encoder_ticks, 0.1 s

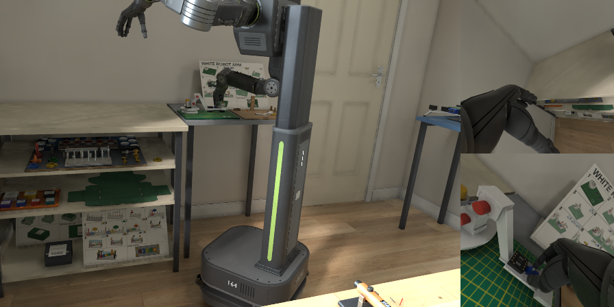R joints -3 5 3 103 -21 -71 44, 456 -307 844, 2 -2 -100, 72 -69 2, 5, tips 13 28 104, 13 53 105, 6 38 53, -8 36 47, -18 35 43. L joints -61 74 80 131 80 -76 26, 380 403 1195, 0 0 -100, -100 0 0, 81, tips 13 10 103, 18 -89 104, 3 -90 105, -11 -90 102, -24 -88 86. Torso joints 845. Base. Camera -635 1472 1205, 46 -84 -29, -86 -50 6
2011,2099,2080,3216,1807,1240,2550,5,13,28,104,13,53,105,6,38,53,-8,36,47,-18,35,43,1355,2895,2964,3538,2962,1187,2348,81,13,10,103,18,-89,104,3,-90,105,-11,-90,102,-24,-88,86,845,0,0,2048

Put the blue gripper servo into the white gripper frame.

2010,2099,2080,3216,1806,1241,2550,7,13,26,105,12,53,105,6,38,53,-8,37,47,-18,35,43,1355,2895,2964,3538,2962,1187,2348,81,13,10,103,18,-89,104,3,-90,105,-11,-90,102,-24,-88,86,845,0,0,2048
